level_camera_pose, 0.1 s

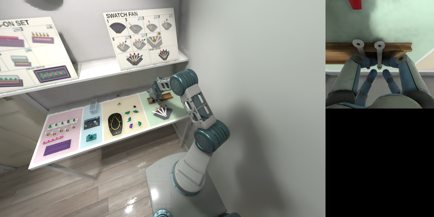R -82 698 725, -20 82 54, -87 -40 29, 28, tips 0 -23 156, 23 0 156, 0 24 157, -24 0 157. Base. Camera 727, 0 77 64, 100 0 0
R479674431480582554413460529028t500500500i500500500m500500500r500500500 B500500500

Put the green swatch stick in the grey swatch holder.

R479675431480582553413460529013t500506498i490500496m500489496r511500496
